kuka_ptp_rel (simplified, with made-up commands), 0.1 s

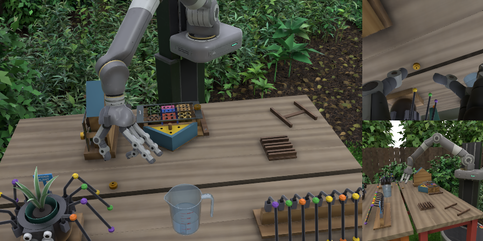R joints 63 47 -9 84 14 42 -128, 352 -644 93, 23 -19 -96, 85 52 10, 57, tips 0 -48 174, 30 125 157, 0 33 160, -30 124 157. Torso joints 764. Base. Camera 1219 -1091 863, -64 53 -56, 65 76 -4

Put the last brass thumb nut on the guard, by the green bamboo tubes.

PTP_REL {A1 -0.02, A2 2.12, A3 -0.14, A4 -1.89, A5 0.97, A6 -1.26, A7 1.71}
GRIP(43.2)
SET_thumb({thumb_x 0.0, thumb_y 4.2, thumb_z -4.9})
